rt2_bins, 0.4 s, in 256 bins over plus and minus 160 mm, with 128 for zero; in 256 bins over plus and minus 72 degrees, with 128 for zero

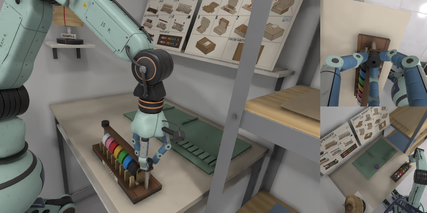R 249 -385 118, 0 -1 -100, -94 34 0, 22, tips 0 -19 145, 17 9 146, -15 9 145. Base. Camera -12 -727 450, 60 71 -37, 78 -62 8

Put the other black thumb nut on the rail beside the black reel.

0 128 128 128 129 128 81 201 128 117 132 142 135 133 116 137 133 128 128 128
